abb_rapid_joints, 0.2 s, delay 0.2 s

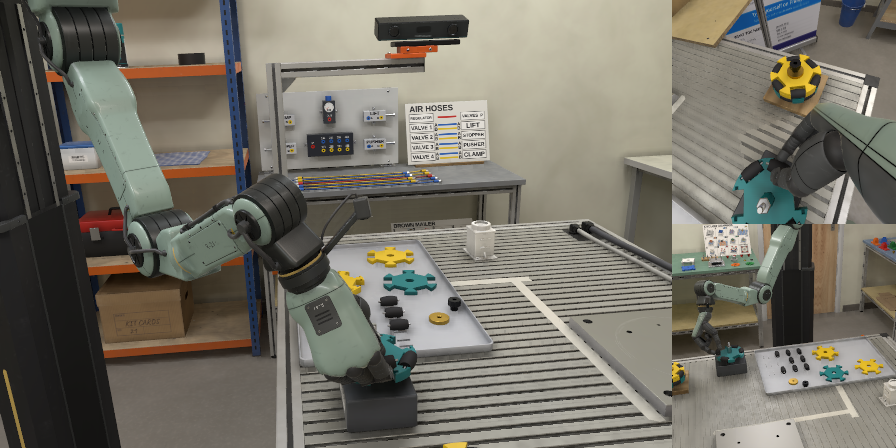R joints 40 31 86 17 -97 50, 637 -320 111, 29 61 -74, 33 -79 -52, 4, tips 20 40 149, 22 71 150, 9 54 76, -14 52 68. Torso joints 731. Base. Camera 687 -980 517, -15 94 -30, 99 14 -4
MoveAbsJ [40.1,31.1,85.7,16.7,-96.8,49.5], vmax, fine, tool0;
g_MoveTo 3.8;
Set_thumb [19.8,39.6,148.7];
Set_index [21.5,71.2,150.0];
Set_middle [8.6,53.7,76.0];
Set_ring [-13.6,51.8,67.5];
Set_torso [730.7];
Set_base [0.0,0.0,0.0];

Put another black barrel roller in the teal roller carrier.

MoveAbsJ [39.9,30.8,86.3,15.6,-97.0,52.6], vmax, fine, tool0;
g_MoveTo 0.0;
Set_thumb [19.9,44.1,147.2];
Set_index [21.7,67.1,149.1];
Set_middle [8.6,53.7,79.0];
Set_ring [-13.9,50.2,70.0];
